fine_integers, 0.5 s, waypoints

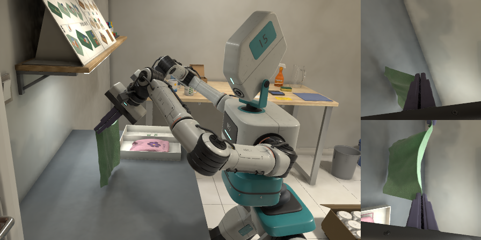R 565 -122 254, 71 16 -68, 70 -15 69, 2. L 612 94 255, 64 -27 -72, 69 -22 69, 2. Base. Camera 451 1064 632, -10 -94 -33, -99 9 5
56467,-12200,25396,18944,17365,9649,195,61151,9416,25482,19840,14145,5166,188,0,0,0

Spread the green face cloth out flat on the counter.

55622,-12048,24772,18988,17382,9614,318,60282,9567,24778,19853,14174,5120,287,-4,1,0
